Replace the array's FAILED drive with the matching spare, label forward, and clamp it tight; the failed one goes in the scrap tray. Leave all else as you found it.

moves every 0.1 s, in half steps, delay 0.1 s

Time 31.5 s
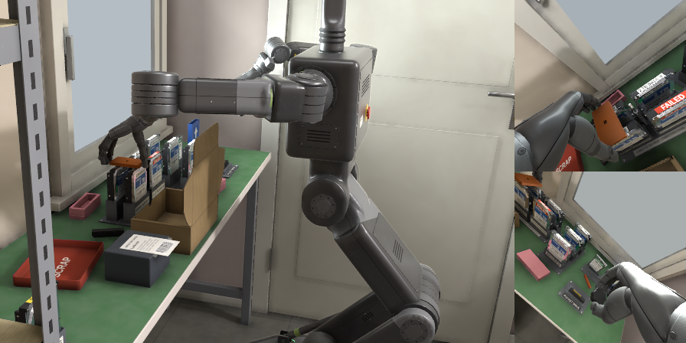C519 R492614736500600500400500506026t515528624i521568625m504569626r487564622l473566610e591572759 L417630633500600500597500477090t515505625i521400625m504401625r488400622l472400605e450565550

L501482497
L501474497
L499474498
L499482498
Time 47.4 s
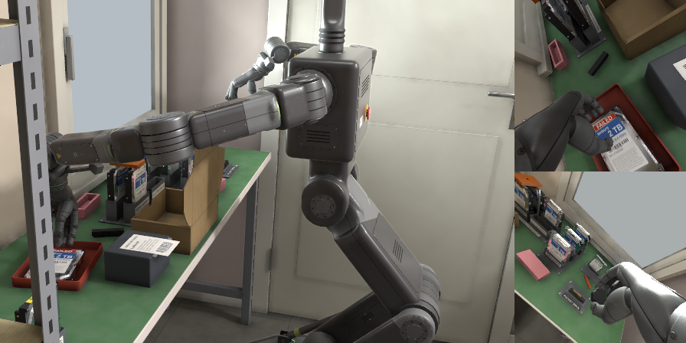C519 R492614736500600500400500506026t515528624i521568625m504569624r487564622l473566610e591573759 L394656566499591458498458409049t515484625i521421625m504420625r487422621l472419609e458582534

L502388499t501482497i499509499m500504499r500502500e506456485
L503384503t500499500i500501500m500501500e501456491
L504384511502496499500t501489498i500507499m500505499e504456492
L510398537503490501500t499507501i500497500m500500501
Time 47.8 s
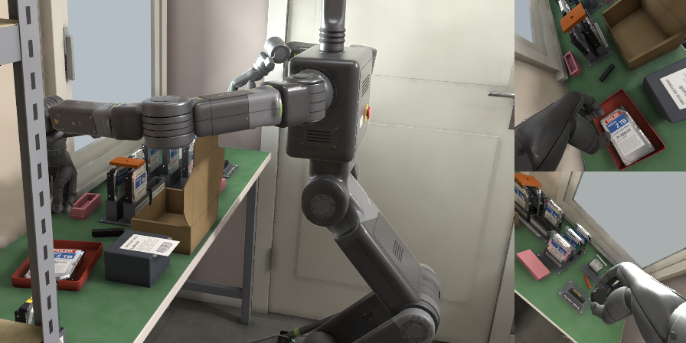C519 R492614736500600500400500506026t515528624i521568625m504569624r487564622l473566610e591573759 L394634566498591458498458409033t516474623i521428625m504425625r487424621l472422609e459573531

L519416563505482503500
L526444588506476504500i500496501
L532472601508470506500
L533490609508468506500
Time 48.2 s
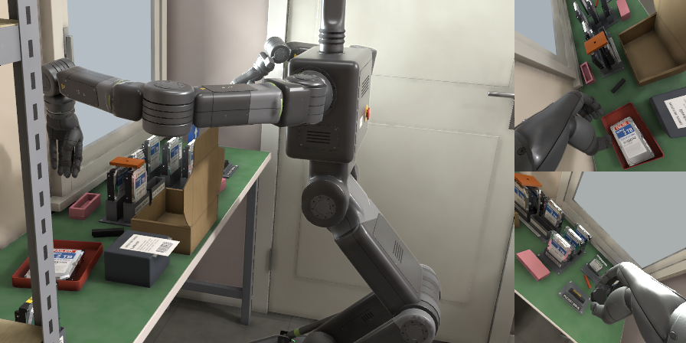C519 R492614736500600500400500506026t515528624i521568625m504569624r487564622l473566610e591573759 L398617577501592461509461408040t515480624i521425625m504425626r487424621l472422609e459567531

L534498607508468506500e491496516
L534500607509470508500e485492524
L535498609511468507500e481490532
L535498609511468507500e477494539
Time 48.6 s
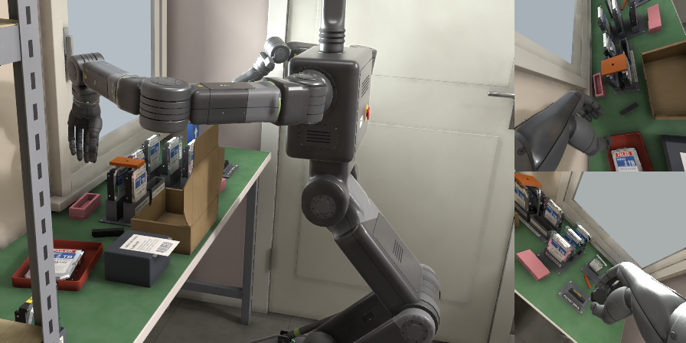C519 R492614736500600500400500506026t515528624i521568625m504569624r487564622l473566610e591573759 L405616600504594467530467411041t515481624i521425626m504425626r487424621l472422609e457566534

L533498611511468507500e477494544
L535500609509468508500e475496551
L534498607508468506500e475492557
L535498609508468506500e473490570
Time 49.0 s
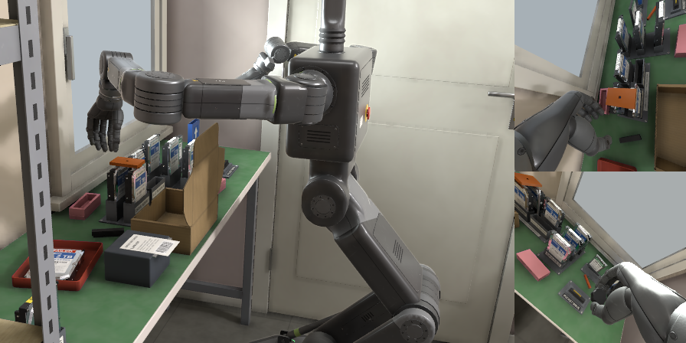C519 R492614736500600500400500506026t515528624i521568625m504569624r487564622l473566610e591573759 L412616622506596474551474418041t515481624i521425626m504425626r487424621l472422609e453565543

L534498607511468507500e475490576
L535498609511468507500
L534498607509468508500
L534498607509470508500
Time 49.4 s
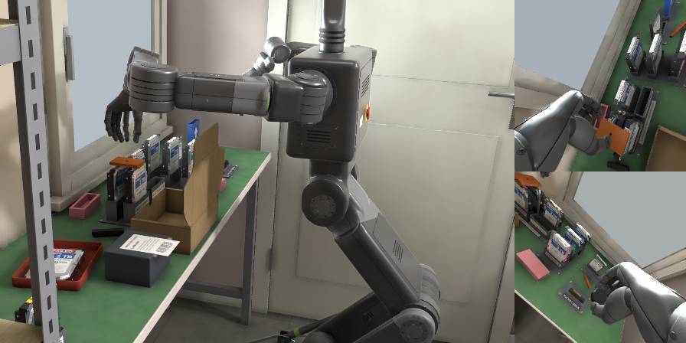C519 R492614736500600500400500506026t515528624i521568625m504569624r487564622l473566610e591573759 L419616645507598482569482430041t515481624i521425626m504425626r487424621l472422609e448563558

L536500606509468508500
L535498604510468505500e497492604
L536498606511468507500
L534496607509468508500
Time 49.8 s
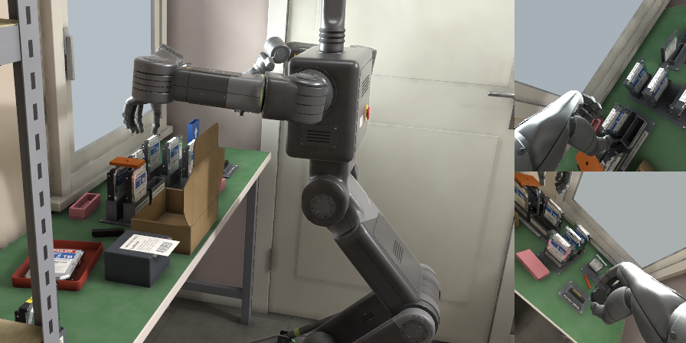C519 R492614736500600500400500506026t515528624i521568625m504569624r487564622l473566610e591573759 L427616667506599489583489446041t515481624i521425626m504425626r487424621l472422609e446563579

L536500606509468508500
L535500609509470508500
L535508604509470508500e539528620
L528530581508476506500
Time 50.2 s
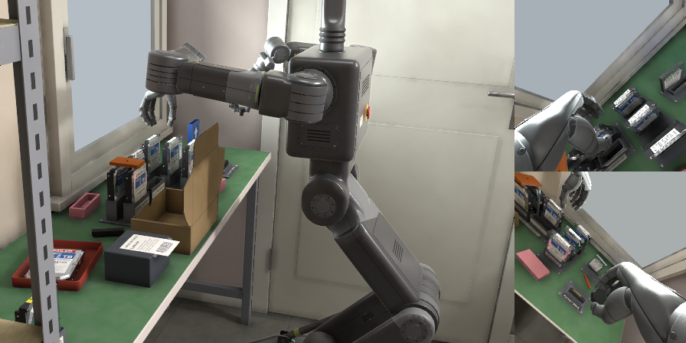C519 R492614736500600500400500506026t515528624i521568625m504569624r487564622l473566610e591573759 L434616690503600496594496465041t515481624i521425626m504425626r487424621l472422609e450563603

L522556558506482504500
L507558527e520548535
L503546509e511550515
L499526498
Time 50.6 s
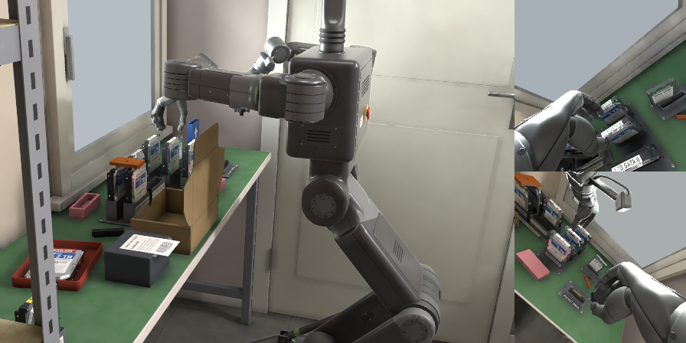C519 R492614736500600500400500506026t515528624i521568625m504569624r487564622l473566610e590573759 L439625703500600499597500477041t515481624i521425626m504425626r487424621l472422609e456572618

hold
hold
hold
hold
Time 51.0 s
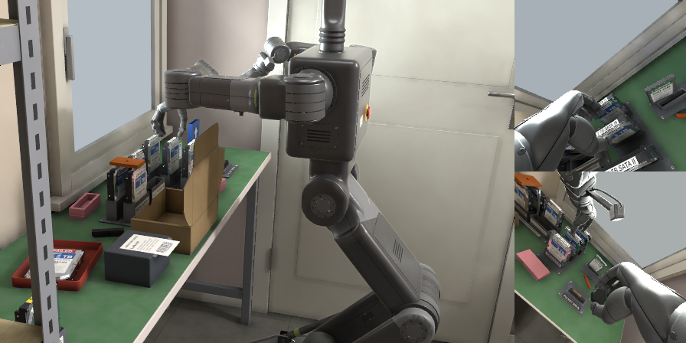C519 R492614736500600500400500506026t515528624i521568625m504569624r487564622l473566610e590573759 L438629703500600500597500477041t515481624i521425626m504425626r487424621l472422609e457576618

hold
L501496496
hold
L501496497502498499500
hold
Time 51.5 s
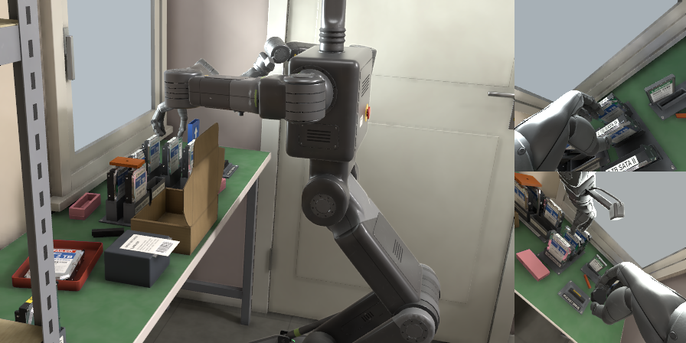C519 R492614736500600500400500506026t515528624i521568625m504569624r487564622l473566610e590573759 L438629703500600500597500477041t515481624i521425626m504425626r487424621l472422609e457576618

L499498498500500500500
hold
L501504497
L501514497
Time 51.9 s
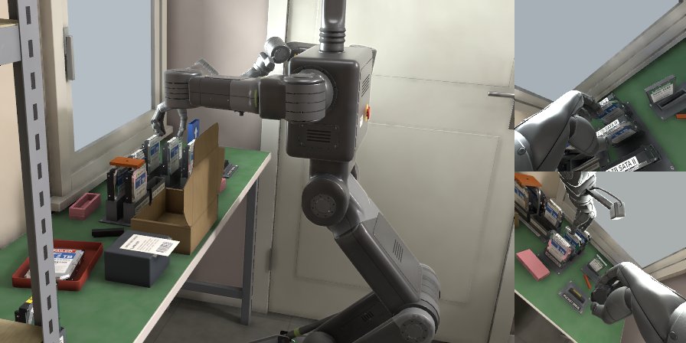C519 R492614736500600500400500506026t515528624i521568625m504569624r487564622l473566610e590573759 L438629703500600500597500478041t515481624i521425626m504425626r487424621l472422609e457576618

L501528497
L501536497
L501536497
L501530497
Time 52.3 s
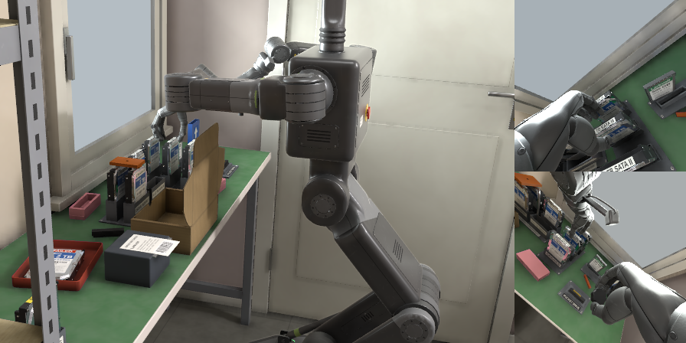C519 R492614736500600500400500506026t515528624i521568625m504569624r487564622l473566610e590573759 L439634703500600500597500478041t515481624i521425626m504425626r487424621l472422609e457579618

L501520497e505522503
hold
hold
hold
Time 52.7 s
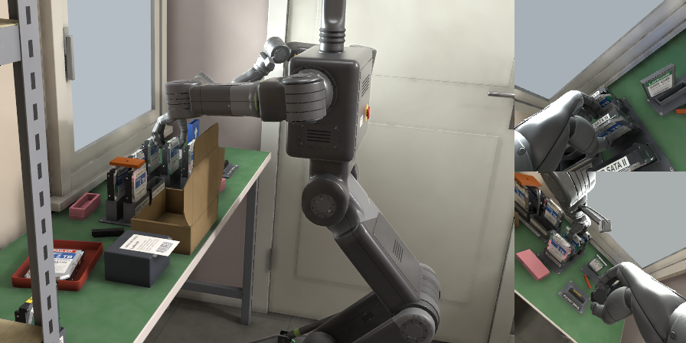C519 R492614736500600500400500506026t515528624i521568625m504569624r487564622l473566610e590573759 L439638703500600500597500477041t515481624i521425626m504425626r487424621l472422609e458583618

Lt500495500i500506500m500506500r500505500l500505500
hold
Lt500495500i500506500m500506500r500505500l500505500
Lt500496500i500506500m500506500r500505500l500505500
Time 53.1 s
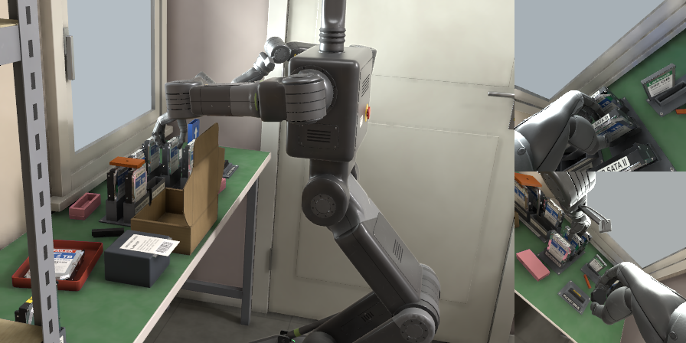C519 R492614736500600500400500506026t515528624i521568625m504569624r487564622l473566610e590573759 L439638703500600500597500477032t515477624i521430626m504430626r487429621l472427609e458582618

Lt500496500i500506500m500506500r500505500l500505500
Lt500496500i500506500m500506500r500505500l500505500
Lt500496500i500507500m500506500r500505500l500505500
Lt501500500i500502500m500501500r500505500l500506500
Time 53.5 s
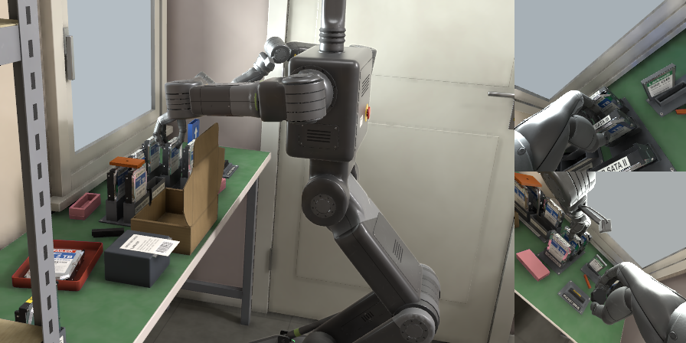C519 R492614736500600500400500506026t515528624i521568625m504569624r487564622l473566610e590573759 L439638703500600500597500477022t515473624i521437626m504436626r487435621l472433609e458582618

Lt501488497i500506498m500503498r500507500l500507500
L501500497t502476492i499511495m500505497
Rm500495499 Lt503468487i499516493m500508496r501504499
Lt503470488i499515494r501506498
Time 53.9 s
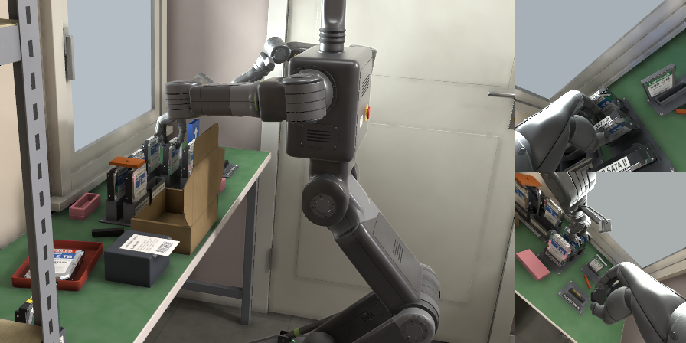C519 R492614736500600500400500506026t515528624i521568625m504569625r487564622l473566610e590573759 L439638703500600500597500477019t515472624i521439625m504438625r487438622l472440609e458582618

L499488498t503470488i499516494m501509497l501502499
L499472498
L499446498
L501420497l499500500
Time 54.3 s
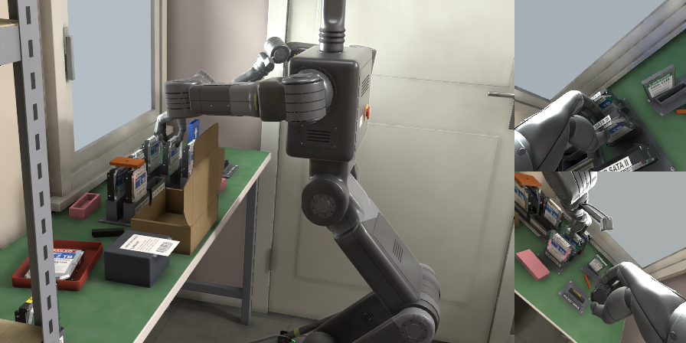C519 R492614736500600500400500506026t515528624i521568625m504569625r487564622l473566610e590573759 L438636703500600500597500477018t515471624i520438625m504438626r487438622l473441609e457582618

L498410482
L495420455500502500500e476460462
L488448426e467472433
L484474404500504500500e464486411
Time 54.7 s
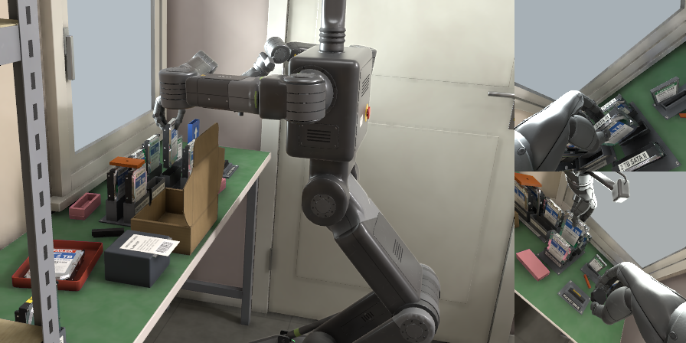C519 R492614736500600500400500506026t515528624i521568625m504569625r487564622l473566610e590573759 L438621698500600500597500476018t517471624i520438625m505439626r488440622l472441609e454575614

L481490393500506500500e465496398
L481494388500506500500t500471488i500518493l501501500e472500391
L483494394499506498500e481500393
L486492401e489498405
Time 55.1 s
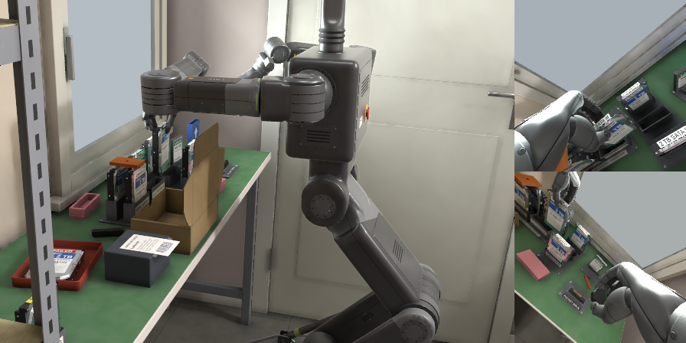C519 R492614736500600500400500506026t515528624i521568625m504569625r487564622l473566610e590573759 L433620677500600500596501473018t517471624i520438625m505439626r488440622l472442609e447573593

L489502424500504500500e495502423
L493514456t499471489i500518494r500505498e499508460
L498518482e501510485
Le500506500
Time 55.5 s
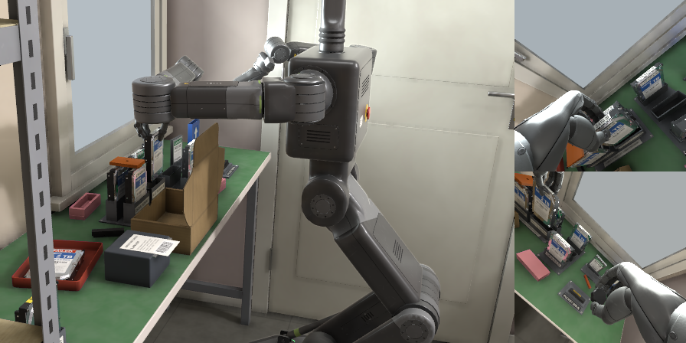C519 R492614736500600500400500506026t515528624i521568625m504569625r487564622l473566610e591573759 L431621664500600500596500471018t517471624i521438626m505439626r487440622l473442609e445574577

hold
hold
Lt498470488
L501496497
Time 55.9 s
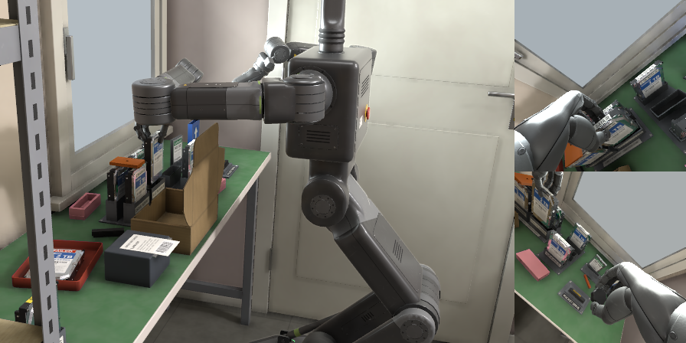C519 R492614736500600500400500506026t515528624i521568625m504569625r487564622l473566610e591573759 L431622664500600500596500471018t516471624i521438626m505439625r487440622l473442609e445575577

L497502497499502498500
L495508497497506499500
L495512497
L497514499
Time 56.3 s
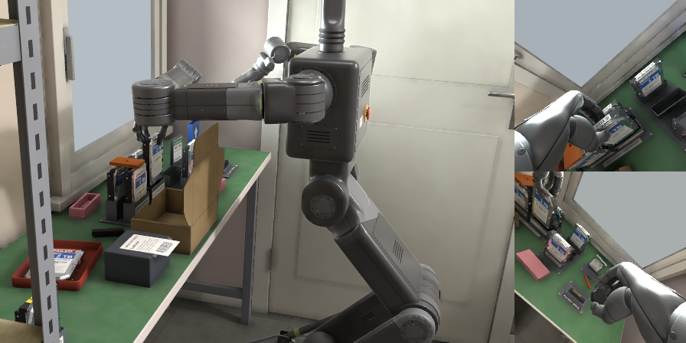C519 R492614736500600500400500506026t515528624i521568625m504569625r487564622l473566610e591573759 L430624664500600499595499468018t516471624i521438626m505439626r487440622l473442609e446576576

L499516498
L501514497
L503514495
hold
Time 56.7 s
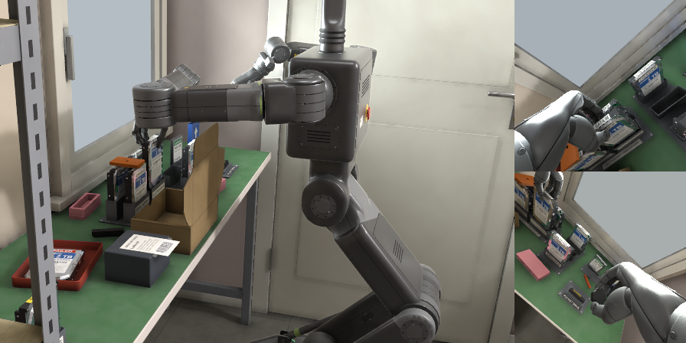C519 R492614736500600500400500506026t515528624i521568625m504569625r487564622l473566610e591573759 L430626664500600499595500468018t516471624i521438626m505439626r487440622l473442609e446577576

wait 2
Lt498485495i500509497m500504498r501503499
L501504497t500500501i500501500m500501500r500501500
Rm501493498 L501502497t500501500i500499500m500499500r500499500l500499500
L501498497t500501500i500498500m500498500r500498500l500498500
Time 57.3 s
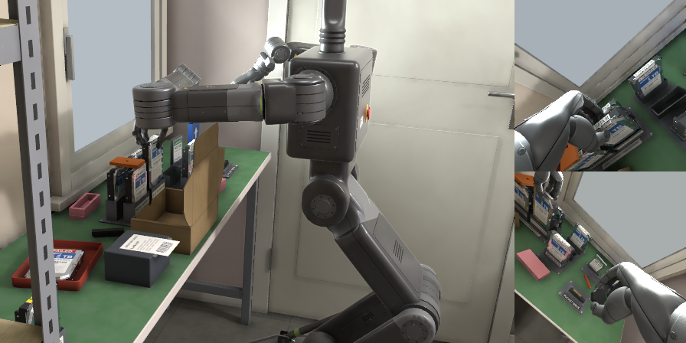C519 R492614736500600500400500506026t515528624i521568625m504569625r487564622l473566610e591573759 L430626664500600499595500468019t516473624i521438626m504439625r487440622l473442609e446577576

L501494497t500500499i500497500m500497500r500497500l500497500
L499488498t500501499i500497500m500497500r500497500l500497500
L499476498t500503499i500496500m500496500r500496500l500496500
L501464497
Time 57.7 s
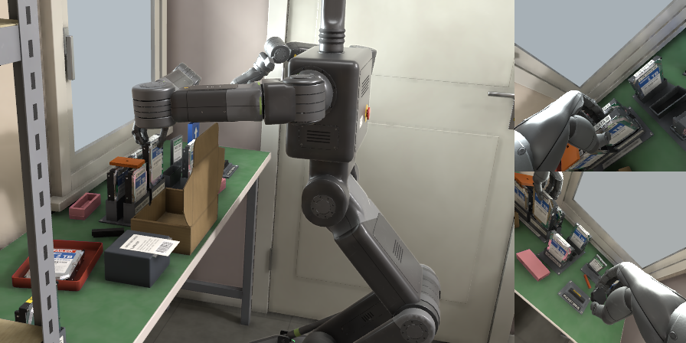C519 R492614736500600500400500506026t515528624i521568625m504569625r487564622l473566610e591573759 L430626664500600499595499468025t516475624i521435626m504436626r487437622l473439609e446577576

L511452494500496500500e499470503
L519450494502492499500t500498501r500497500l499494500e499468504
L528472490503488501500
L530500490501486502500t500497501i500501500
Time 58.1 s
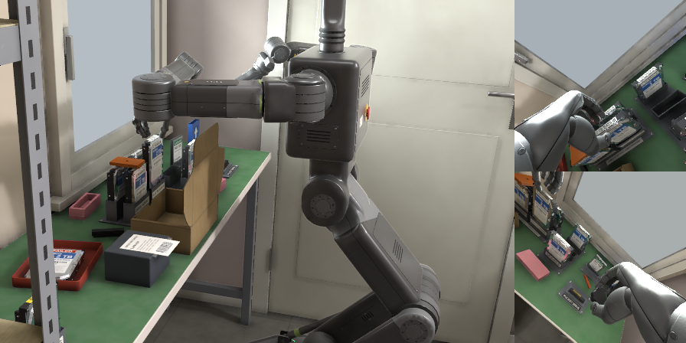C519 R492614736500600500400500506026t515528624i521568625m504569625r487564622l473566610e591573759 L432617663500600500596500471030t515477624i521432626m504433625r487434622l473435609e445572577

L519526494500490500500l500498500
L504538499
L496546499
L498556494i500498500
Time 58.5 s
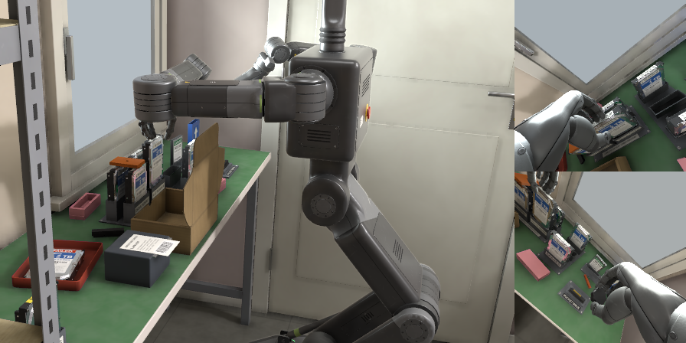C519 R492614736500600500400500506026t515528624i521568625m504569625r487564622l473566610e591573759 L435619663499600501597501477025t516474625i521435625m504433625r487432622l472431609e446574578

L502572493i500496501
L498576494i500494502m499496502
L497574492i500492503m499494503e503530503
L497566492i500491503m499493503e503524503
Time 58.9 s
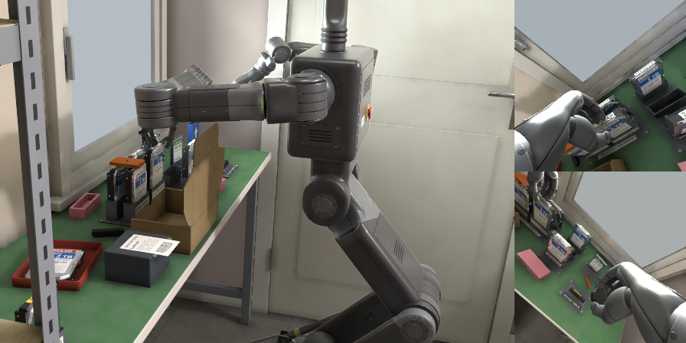C519 R493614736500600500400500506026t515528624i521568625m504569625r487564622l473566610e591573759 L435627663498600502597503477022t516474625i521438624m504437623r487432622l472430609e446579578

L499550492i500491503m499493503
Li501491502
L502532493i501491502m500494503
R496500499 Li501491502
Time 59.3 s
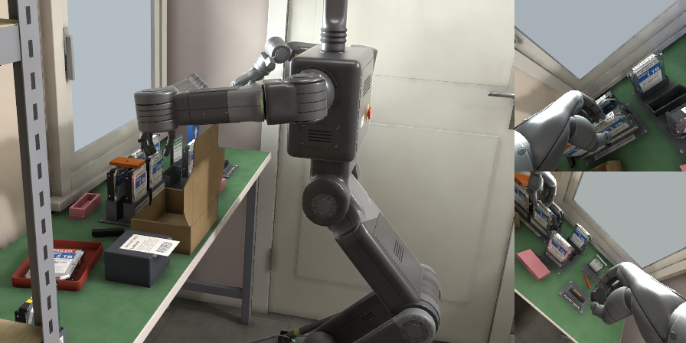C519 R493614736500600500400500506026t515528624i521568625m504569625r487564622l473566610e591573759 L435632663497600502597503477025t516474625i521435625m504434625r487432622l472430609e446580578

Li501491502
L501524496t499505499i501485501m500488502r500495500l500495501
L501514496t499510500i501477501m500481502r500490500l500491500
Rt503518495 L498498494t500515500i501470499m500475501r500486500l500485500
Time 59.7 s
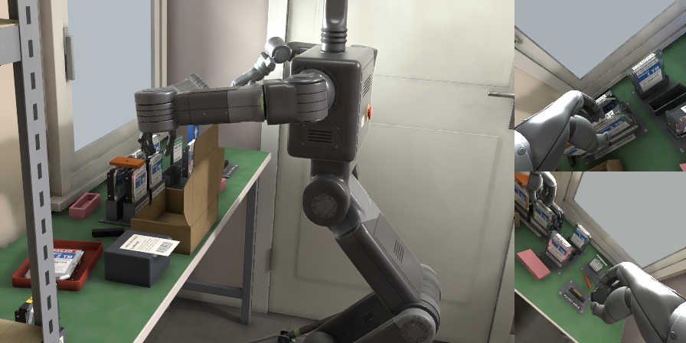C519 R492614736500600500400500506026t515528624i521568625m504569625r487564622l473566610e590573759 L435632663498600502597503477031t515477624i521431625m504430625r487429622l472427609e446580578

L496480493t500517500i500473497m500470499r500485500l500483499
L494460494t500518500i499489499m500477498r500483500l500484498
L497446492t500518500i499494501m500489499r500482500l500486496
L491454480t500514500i499500503m500497501r500487499l500490495
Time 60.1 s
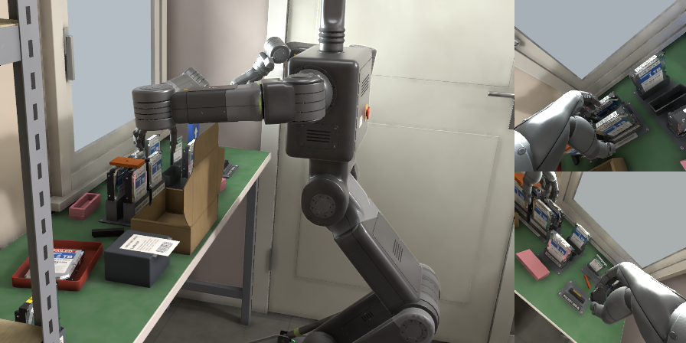C519 R492614736500600500400500506026t516528624i521568625m504569625r487564622l473566610e591573759 L434627662500600500597500477084t515498625i521401624m504398624r487408622l472406607e446578577

L481472462i500498501r500492499e500482462
L472492448i500499500l500497499e502488449
L468500443
L468502443
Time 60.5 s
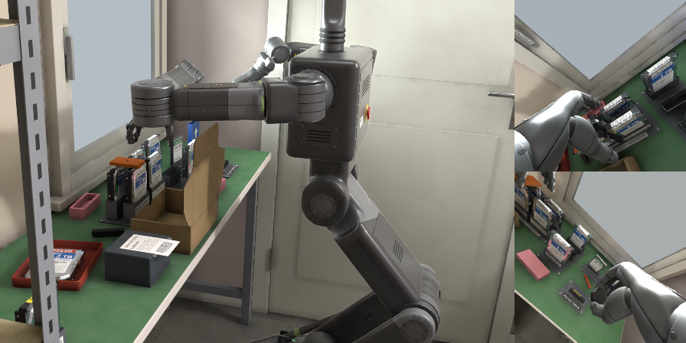C519 R492614736500600500400500506026t516528624i521568625m504569625r487564622l473566610e591573759 L430622654500600500597500477095t515508624i521398625m504397625r487397621l472398603e446575570

L468500443
L471500444
L471502446
L473502450
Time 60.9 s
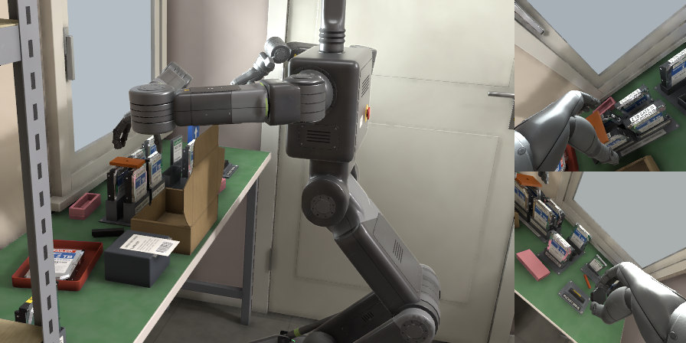C519 R492614736500600500400500506026t516528624i521568625m504569625r487564622l473566610e591573759 L424623643500600500597500477096t515508624i521398625m504397625r487397621l472398604e447575559

L474502456e512494460
L479500463
L483500470
L489500479
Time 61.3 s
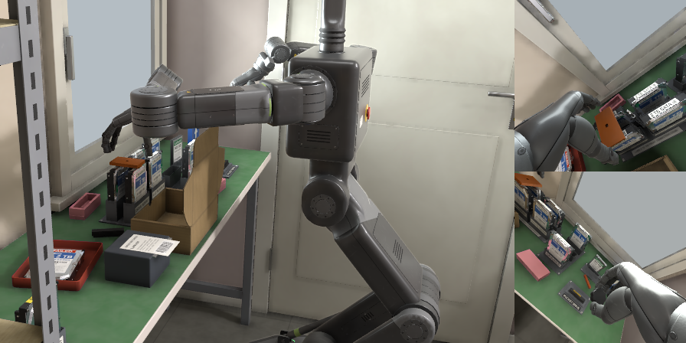C519 R492614736500600500400500506026t516528624i521568625m504569625r487564622l473566610e591573759 L419623635500600500597500477096t515508624i521398625m504397625r487397621l472398604e450574550

L494500489
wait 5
L499500498
hold
hold
hold
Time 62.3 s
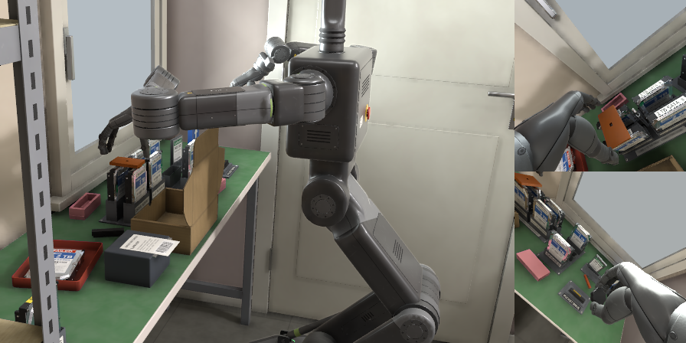C519 R492614736500600500400500506026t516528624i521568625m504569625r487564622l473566610e591573759 L418623634500600500597500477096t515508624i521398625m504397625r487397621l472398604e450575548

L499514498
L499528498
Rt501518495m500494498 L499536496
L499530496500498500500
L499518496
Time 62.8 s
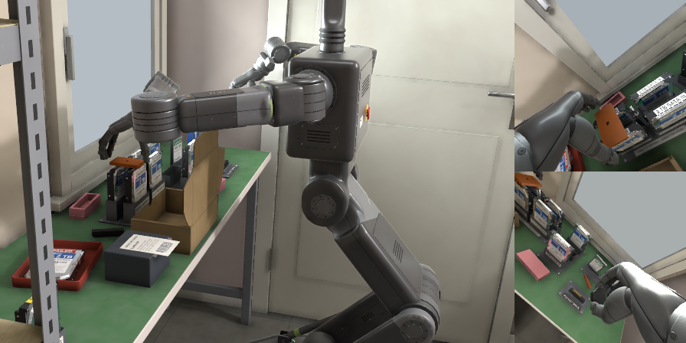C519 R492614736500600500400500506026t516528624i521568625m504569625r487564622l473566610e591573759 L418628634500600500597500477096t515508624i521398625m504397625r487397621l472398604e451577548

L499506498
hold
hold
Lt500493500i500506500m500505500r500506500l500502501
Lt500487500i500512500m500511500r500512500l500506503
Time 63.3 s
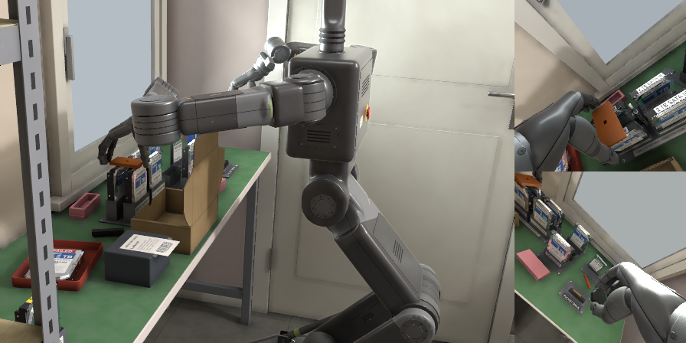C519 R492614736500600500400500506026t515528624i521568625m504569625r487564622l473566610e591573759 L417630633500600500598500478096t515508624i521398625m504397625r487397621l472398604e451578548

Lt500487500i500511500m500512500r500513500l500507503
Lt500495500i500504500m500511500r500506500l500507503
Lt500497500i500501500m500499500r500504500l500507503
Lt500487501i500505501m500501500
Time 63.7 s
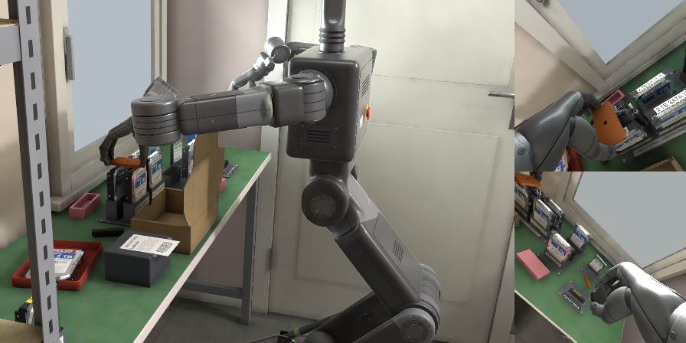C519 R492614736500600500400500506026t515528624i521568625m504569625r487564622l473566610e591573759 L417630633500600500598500478077t515499624i521407625m504407625r487410621l472406607e451578548

Lt500477500i500510501m500503500
Lt501473499i500514501m500507500
L500488500i500515500m500508499
L500472500t501476498m500509499
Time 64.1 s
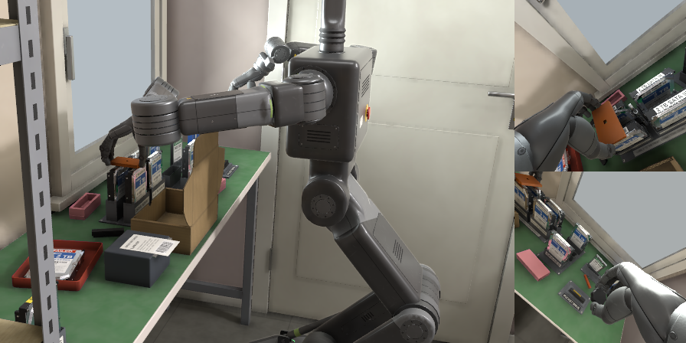C519 R492614736500600500400500506026t515528624i521568625m504569625r487564622l473566610e591573759 L417630633500600500598500478075t515496624i521406625m504406625r487412621l473411609e451578548

L503462516
L510466541m500508500e484480541
L515478563500502500500
L516490566
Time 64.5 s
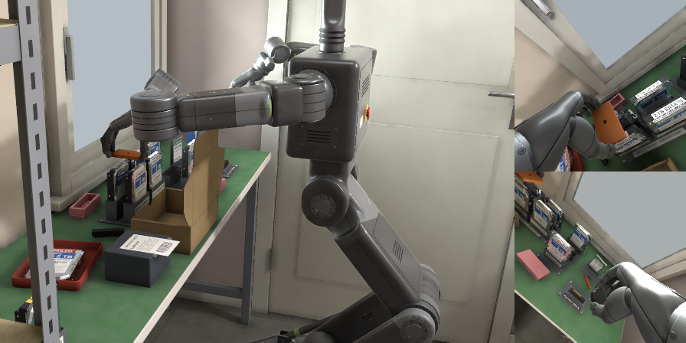C519 R492614736500600500400500506026t515528624i521568625m504569625r487564622l473566610e591573759 L418625637500600500598500478074t515496624i521407625m504406625r487412621l473411609e449576552

L512502553
L508514529
L503522508
L502524499
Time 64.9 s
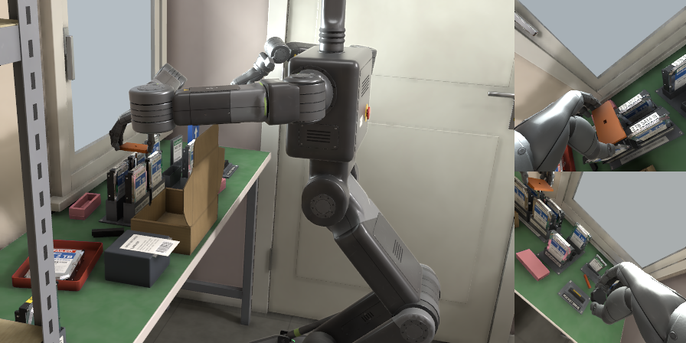C519 R492614736500600500400500506026t515528624i521568625m504569625r487564622l473566610e591573759 L421625648500600500597500477074t515495624i521406625m504406625r487412621l473411609e447576562

L501516497
hold
L499500498
hold
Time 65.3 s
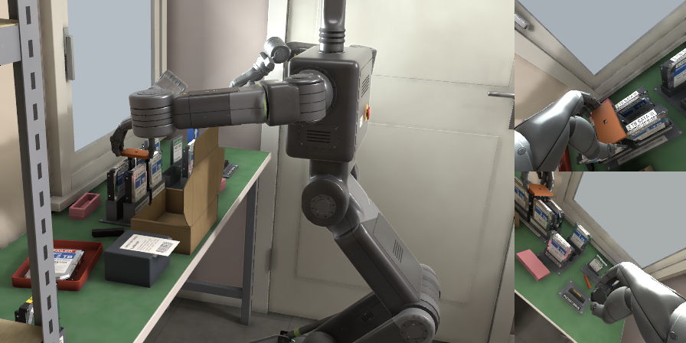C519 R492614736500600500400500506026t515528624i521568625m504569625r487564622l473566610e591573759 L421629648500600500597500477074t515495624i521406625m504406625r487412621l473411609e447578563

hold
L501504497t502477499i499516501
L501512497
L501516497
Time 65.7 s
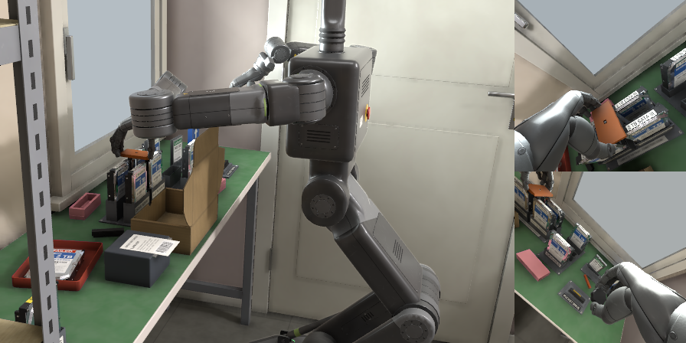C519 R492614736500600500400500506026t515528624i521568625m504569625r487564622l473566610e591573759 L421630648500600500597500477074t515496624i521407625m504406625r487412621l473411609e447579563

L499514498
hold
hold
hold
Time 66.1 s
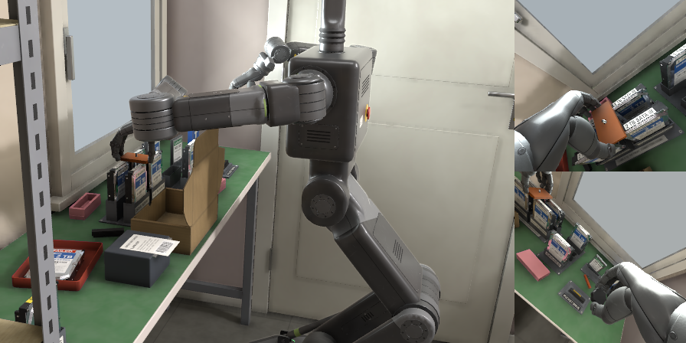C519 R492614736500600500400500506026t515528624i521568625m504569625r487564622l473566610e591573759 L421632648500600500597500477075t515496625i521407625m504406625r487412621l473411609e447580563

L499500498t501482500i500511501m500506500
Lt500494500i500504500m500502500
Lt500501500i500499500m500499500r500499500
Lt500501500i500499500m500499500r500498500l500499499
Lt500501500i500498500m500498500r500497500l500498499
Lt500502500i500498500m500497500r500497500l500496499
Lt500507500i500495500m500494500r500493500l499493497
Lt500508500i500495500r500489500l500492497
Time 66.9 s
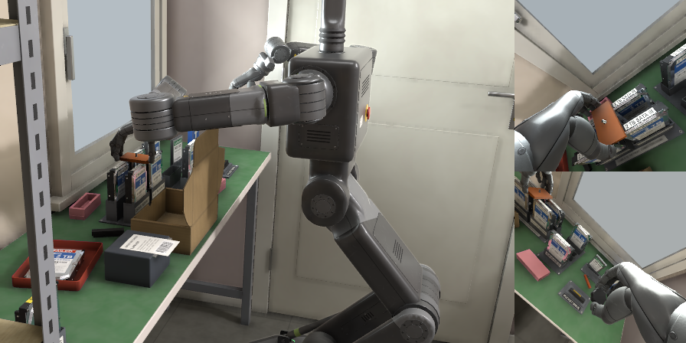C519 R492614736500600500400500506026t515528624i521568625m504569625r487564622l473566610e591573759 L421632648500600500597500477080t515499624i521404625m504403625r487409621l473411609e447580563

Li500498500m500498500l499492496
hold
R499498496
R490498482500496500500
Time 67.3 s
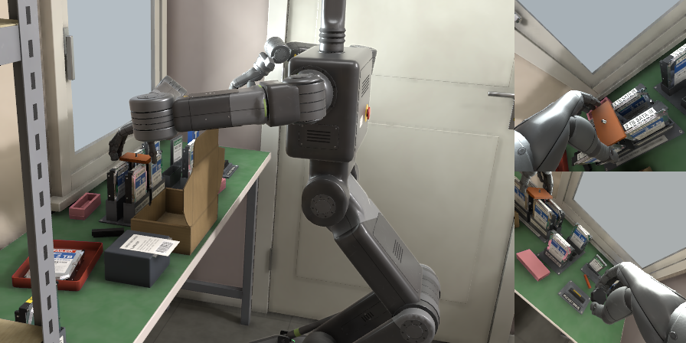C519 R492614736500600500400500506026t515528624i521568625m504569625r487564622l473566610e591573759 L421632648500600500597500477092t515507624i521400625m504399625r487399621l473403606e447580563

R476498468500492500500 L501496497
R459498446500490500500 L501490497
R445500430500486500500 L499482498e498484501
R436500416500484500500 L499472498
